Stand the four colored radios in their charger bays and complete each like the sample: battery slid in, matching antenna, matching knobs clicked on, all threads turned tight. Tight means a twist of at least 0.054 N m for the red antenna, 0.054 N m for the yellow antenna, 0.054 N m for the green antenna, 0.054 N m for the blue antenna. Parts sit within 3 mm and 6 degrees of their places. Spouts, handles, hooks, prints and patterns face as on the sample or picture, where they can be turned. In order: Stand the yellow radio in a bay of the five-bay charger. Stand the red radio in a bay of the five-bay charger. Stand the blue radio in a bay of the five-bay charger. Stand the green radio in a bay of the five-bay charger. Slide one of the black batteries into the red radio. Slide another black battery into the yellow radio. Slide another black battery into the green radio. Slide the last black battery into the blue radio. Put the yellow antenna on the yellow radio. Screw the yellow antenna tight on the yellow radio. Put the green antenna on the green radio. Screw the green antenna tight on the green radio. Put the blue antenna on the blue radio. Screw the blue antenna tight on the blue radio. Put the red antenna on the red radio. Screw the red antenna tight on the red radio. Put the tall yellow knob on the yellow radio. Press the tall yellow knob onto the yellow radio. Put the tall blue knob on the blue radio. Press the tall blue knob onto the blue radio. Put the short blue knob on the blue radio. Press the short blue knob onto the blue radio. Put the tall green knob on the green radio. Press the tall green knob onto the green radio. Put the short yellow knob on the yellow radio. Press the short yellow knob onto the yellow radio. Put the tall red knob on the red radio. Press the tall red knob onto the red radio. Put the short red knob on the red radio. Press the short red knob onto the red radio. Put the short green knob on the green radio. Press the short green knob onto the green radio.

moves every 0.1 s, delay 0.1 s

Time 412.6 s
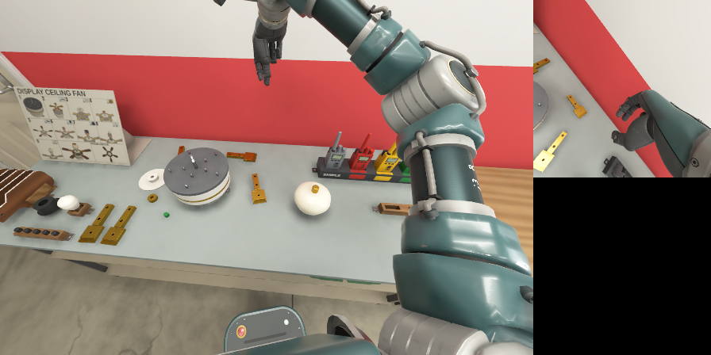C549 R497548380507600495474507596026t515526625i523568626m506568625r490540566l479539559e566534320 E491550

R442496463501489499500
R441504462501489500500e470498505
R441509462501488500500e470499504
R443512462501488500500
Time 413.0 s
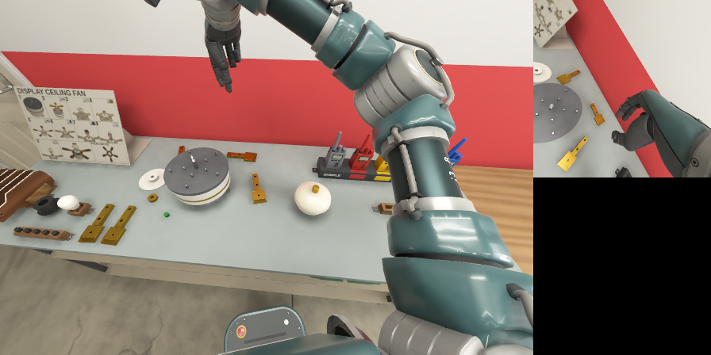C549 R473547364509600498459506591026t515526625i523568626m506568625r490540566l479539559e554531322 E491550

R443516463501489499500
R444521464502489499500
R445525465502489500500
R448530466501488500500e467511499
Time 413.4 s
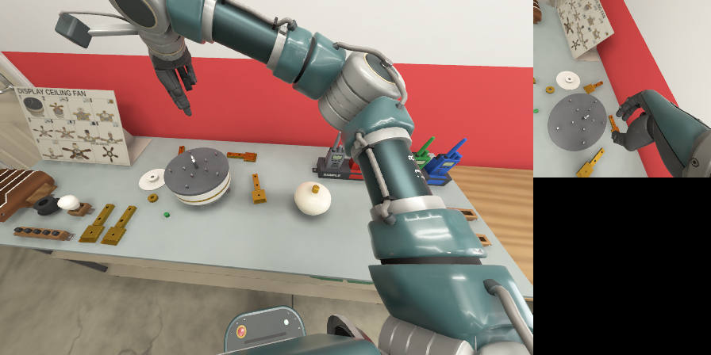C549 R450555349510599502444504583026t515526625i523568626m506568625r490540566l479539559e539532323 E491550

R451535467501488500500
R455541470502489500500
R458547472502489500500e475518498
R463552476501489501500e480504496
